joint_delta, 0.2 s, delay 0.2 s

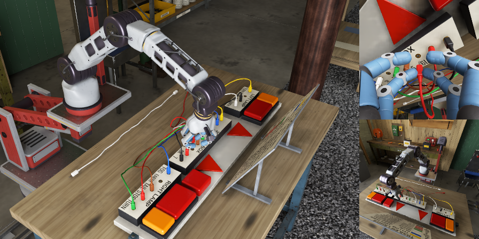R joints 8 46 65 6 83 116, 936 -63 964, -22 13 -97, -57 -82 2, 20, tips 18 -18 131, 18 18 131, -18 12 144, -18 -10 143. Torso joints 353. Base. Camera 1446 -932 1807, -45 67 -60, 83 56 1

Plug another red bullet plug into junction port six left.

R499520504506496499499t500500500i500500500m500481490r500519491 B500500500
